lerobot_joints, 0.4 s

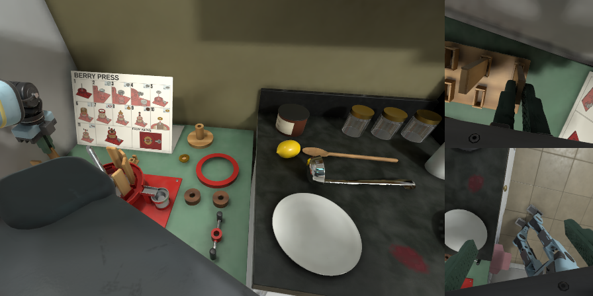R joints 130 57 -75 114 -60 115 -74, 349 -276 1261, 0 0 -100, -64 -76 -1, 110. L joints 31 88 -37 48 -86 72 -100, 242 833 919, -8 13 -99, 86 51 0, 10. Torso joints 487. Base. Head 33 43. Camera 123 45 1415, 61 40 -68, 54 -84 0
{"right_j1.pos": 130.1, "right_j2.pos": 56.6, "right_j3.pos": -75.4, "right_j4.pos": 113.9, "right_j5.pos": -60.5, "right_j6.pos": 115.1, "right_j7.pos": -73.9, "right_grip.pos": 100, "left_j1.pos": 31.2, "left_j2.pos": 88.0, "left_j3.pos": -37.1, "left_j4.pos": 48.3, "left_j5.pos": -86.3, "left_j6.pos": 71.9, "left_j7.pos": -99.5, "left_grip.pos": 9, "t1.pos": 486.6, "forward.pos": 0.0, "left.pos": 0.0, "turn_left.pos": 0.0, "pan.pos": 32.9, "tilt.pos": 43.1}

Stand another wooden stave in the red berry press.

{"right_j1.pos": 130.1, "right_j2.pos": 56.7, "right_j3.pos": -75.4, "right_j4.pos": 113.9, "right_j5.pos": -60.5, "right_j6.pos": 115.1, "right_j7.pos": -74.0, "right_grip.pos": 100, "left_j1.pos": 31.0, "left_j2.pos": 89.6, "left_j3.pos": -37.1, "left_j4.pos": 49.6, "left_j5.pos": -85.3, "left_j6.pos": 72.6, "left_j7.pos": -99.1, "left_grip.pos": 0, "t1.pos": 486.6, "forward.pos": 0.0, "left.pos": 0.0, "turn_left.pos": 0.0, "pan.pos": 32.9, "tilt.pos": 43.1}
